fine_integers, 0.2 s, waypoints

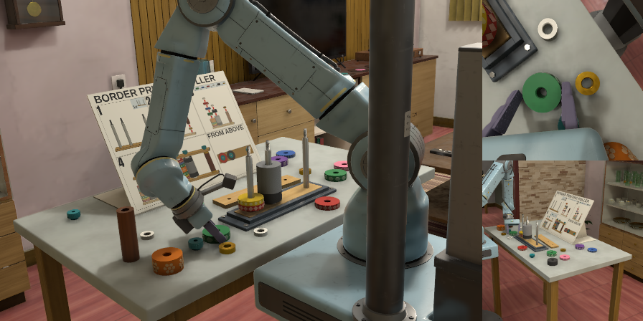R 355 141 17, -23 -53 -82, -92 39 0, 67. Base. Camera -436 779 489, 71 -64 -30, -68 -73 -5
35463,14106,1737,14268,-21619,4467,6671,0,0,0

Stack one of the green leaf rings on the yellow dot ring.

35473,14118,1754,14271,-21625,4466,5271,3,13,0
